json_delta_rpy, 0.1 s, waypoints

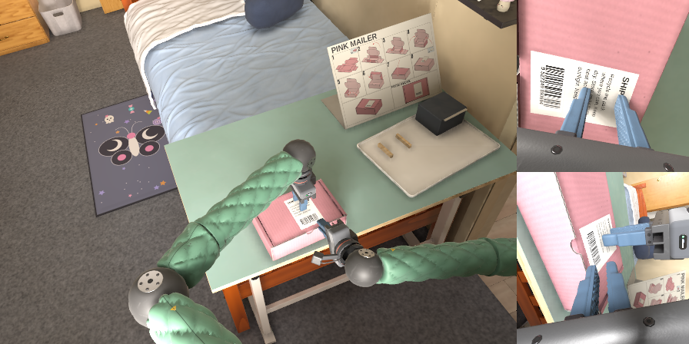R 724 14 110, 93 5 -38, 38 2 93, 11. L 842 30 87, 3 0 -100, 100 5 3, 31. Base. Camera 123 327 1129, 64 -16 -75, -36 -93 -10

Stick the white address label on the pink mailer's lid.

{"right": {"position": {"x": -19.4, "y": -28.4, "z": 20.0}, "rotation": {"roll": 0.0, "pitch": 0.4, "yaw": 0.0}}, "left": {"position": {"x": -0.5, "y": 0.0, "z": -4.6}, "rotation": {"roll": 0.1, "pitch": 0.1, "yaw": 0.0}}, "base": {"forward": 0.0, "left": 0.1, "turn_left": 0.0}}
